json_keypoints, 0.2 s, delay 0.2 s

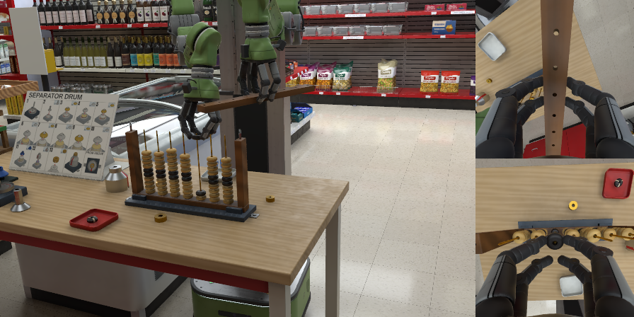R 602 79 1015, 22 -2 -97, -8 -100 0, 23, tips 18 -19 146, 18 20 146, -18 12 144, -18 -11 145. L 585 247 1120, 0 0 -100, 56 83 0, 27, tips 19 22 146, 18 -22 146, -18 -22 146, -18 22 146. Base. Camera 1823 639 1372, -89 -33 -31, -33 94 -5
{"right": {"points": [575.4, 81.4, 1132.2, 603.7, 100.3, 1015.1, 600.2, 57.1, 1015.3], "thumb": [18.3, -18.9, 146.5], "index": [18.4, 20.5, 146.3], "middle": [-18.4, 12.1, 144.3], "ring": [-18.4, -10.8, 144.7]}, "left": {"points": [585.7, 246.9, 1239.9, 598.8, 266.5, 1119.9, 572.1, 227.2, 1120.0], "thumb": [18.9, 21.6, 146.1], "index": [18.4, -21.8, 146.1], "middle": [-18.4, -21.9, 146.0], "ring": [-18.4, 21.8, 145.8]}, "base": [0.0, 0.0, 0.000]}

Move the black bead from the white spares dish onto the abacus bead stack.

{"right": {"points": [532.6, 83.2, 1093.7, 601.7, 91.3, 994.9, 599.4, 63.0, 995.0], "thumb": [18.1, -12.7, 145.0], "index": [15.4, 13.0, 143.7], "middle": [-18.4, 11.7, 144.9], "ring": [-18.4, -11.0, 144.7]}, "left": {"points": [585.3, 246.7, 1240.5, 594.3, 260.2, 1120.5, 576.0, 233.2, 1120.6], "thumb": [19.2, -1.3, 136.1], "index": [17.4, 11.2, 130.1], "middle": [-19.4, 9.2, 132.0], "ring": [-19.4, -9.2, 131.8]}, "base": [0.1, 0.0, 0.000]}
